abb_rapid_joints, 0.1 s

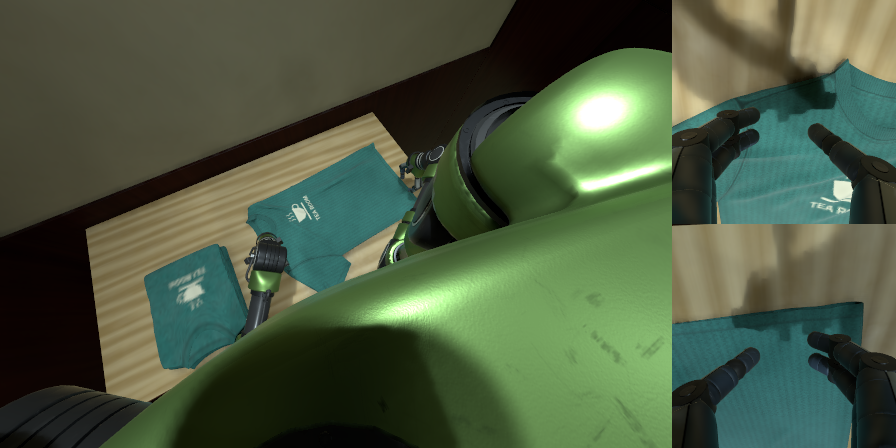R joints 59 -1 105 34 -81 123, 346 -539 72, 0 0 -100, -100 1 0, 45, tips 0 -32 145, 12 30 147, -12 31 147. L joints -41 -18 120 -26 -72 -137, 348 47 72, 0 0 -100, 100 0 0, 46, tips 0 32 145, 12 -31 147, -12 -31 147. Torso joints 685. Base. Camera 79 -31 865, 31 -19 -93, -52 -85 0
T_ROB_R: MoveAbsJ [58.6,-1.1,104.8,33.8,-81.3,123.4], vmax, fine, tool0;
T_ROB_R: g_MoveTo 45.2;
T_ROB_R: Set_thumb [0.0,-31.8,145.4];
T_ROB_R: Set_index [11.5,30.3,146.5];
T_ROB_R: Set_middle [-11.5,30.7,146.6];
T_ROB_L: MoveAbsJ [-41.2,-18.2,120.5,-26.3,-71.7,-137.4], vmax, fine, tool0;
T_ROB_L: g_MoveTo 45.5;
T_ROB_L: Set_thumb [0.0,31.8,145.5];
T_ROB_L: Set_index [11.5,-30.8,147.0];
T_ROB_L: Set_middle [-11.5,-30.9,146.9];
Set_torso [685.0];
Set_base [0.0,0.0,0.0];

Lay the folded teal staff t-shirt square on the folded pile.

T_ROB_R: MoveAbsJ [58.4,-1.6,102.8,34.0,-79.2,122.2], vmax, fine, tool0;
T_ROB_R: Set_thumb [0.0,-32.5,145.6];
T_ROB_R: Set_index [11.5,30.2,146.6];
T_ROB_R: Set_middle [-11.5,31.2,146.5];
T_ROB_L: MoveAbsJ [-41.3,-18.4,118.1,-26.8,-69.4,-136.2], vmax, fine, tool0;
T_ROB_L: g_MoveTo 45.6;
T_ROB_L: Set_thumb [0.0,31.9,145.7];
T_ROB_L: Set_index [11.5,-31.5,146.7];
T_ROB_L: Set_middle [-11.5,-31.4,146.5];
Set_base [-0.2,0.0,0.0];
